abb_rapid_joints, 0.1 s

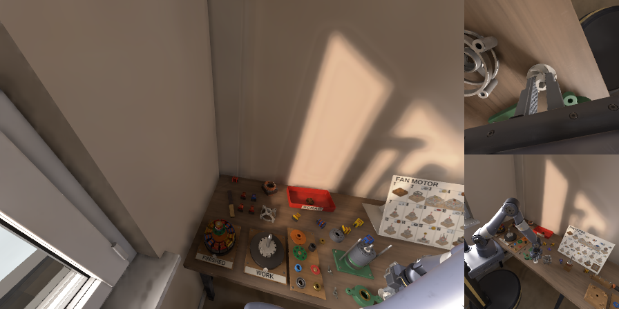R joints 48 49 96 0 35 -127, 342 -316 25, 0 -1 -100, -98 19 0, 15. Torso joints 523. Base. Camera 24 179 764, 77 24 -59, 30 -95 0
MoveAbsJ [48.2,48.7,96.4,0.0,34.5,-127.5], vmax, fine, tool0;
g_MoveTo 14.9;
Set_torso [522.7];
Set_base [0.0,0.0,0.0];

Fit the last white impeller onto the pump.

MoveAbsJ [48.2,45.9,96.7,0.0,37.0,-127.4], vmax, fine, tool0;
g_MoveTo 0.0;
Set_base [0.1,0.1,0.0];
